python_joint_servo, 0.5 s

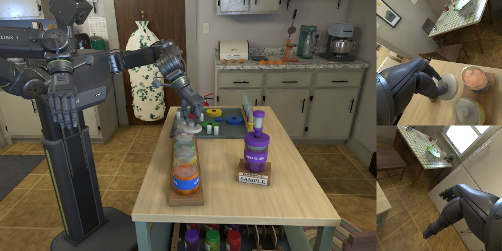R joints 157 54 -140 118 86 -81 89, 478 -309 1185, 0 0 -100, 79 -62 0, 81, tips 13 -10 103, 18 89 104, 3 90 105, -11 90 102, -24 88 86. L joints 104 11 -99 67 75 -67 58, 656 -6 1098, -1 0 -100, -100 7 1, 7, tips 14 -26 104, 13 -55 105, 5 -38 53, -8 -36 47, -18 -35 42. Torso joints 747. Base. Camera 1117 -711 1447, -51 76 -39, 84 55 -2
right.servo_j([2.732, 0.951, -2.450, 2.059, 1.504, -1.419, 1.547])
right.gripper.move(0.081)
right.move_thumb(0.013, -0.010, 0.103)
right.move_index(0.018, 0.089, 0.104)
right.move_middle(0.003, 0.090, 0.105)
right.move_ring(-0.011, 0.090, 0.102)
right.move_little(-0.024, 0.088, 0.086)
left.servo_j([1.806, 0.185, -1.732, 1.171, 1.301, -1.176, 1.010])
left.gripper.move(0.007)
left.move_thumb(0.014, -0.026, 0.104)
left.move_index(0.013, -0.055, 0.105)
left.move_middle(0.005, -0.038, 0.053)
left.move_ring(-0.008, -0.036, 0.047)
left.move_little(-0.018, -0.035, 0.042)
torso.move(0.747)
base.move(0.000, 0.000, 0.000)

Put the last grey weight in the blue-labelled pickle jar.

right.servo_j([2.736, 0.946, -2.445, 2.054, 1.513, -1.424, 1.542])
left.servo_j([1.635, -0.028, -1.685, 0.877, 1.257, -1.020, 0.774])
left.gripper.move(0.000)
left.move_thumb(0.015, -0.043, 0.099)
left.move_index(0.016, -0.039, 0.100)
left.move_ring(-0.009, -0.036, 0.046)
torso.move(0.744)
